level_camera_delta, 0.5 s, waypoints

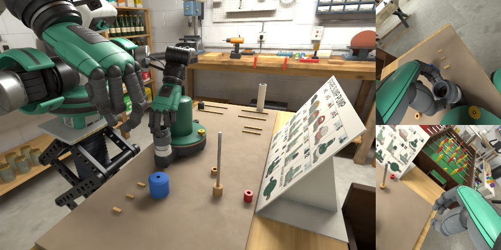R -104 129 293, 0 100 0, 94 0 -35, 16, tips 15 32 124, 24 63 125, 6 62 125, -10 40 66, -22 39 59. L -87 291 583, -3 99 11, 34 -9 93, 34, tips 13 -22 124, 24 -73 126, 5 -71 125, -10 -40 63, -21 -39 57. Base. Camera 1254, -1 43 90, 100 3 0

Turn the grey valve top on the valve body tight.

R500500501500500500501t500500500i500500500m500500500r500500500l501500499 L498499501500624500485t506467489i498521494m500516494r500500495l500499497 B500500500
